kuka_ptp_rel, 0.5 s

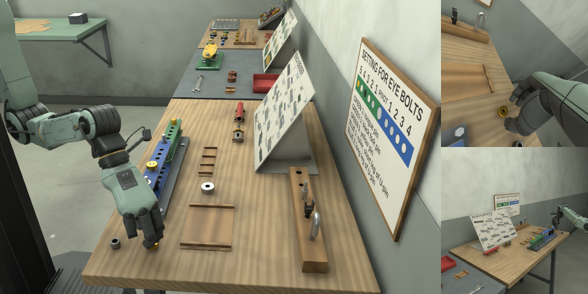R joints 30 3 110 -11 -78 18, 510 -272 55, 0 1 -100, 65 -76 -1, 39, tips 19 27 149, 31 85 150, 8 85 150, -13 48 80. Torso joints 740. Base. Camera 750 -856 626, -10 86 -50, 99 11 -1

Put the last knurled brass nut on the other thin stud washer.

PTP_REL {A1 -1.70, A2 -0.62, A3 -4.41, A4 -1.56, A5 5.15, A6 2.74}
GRIP(38.3)
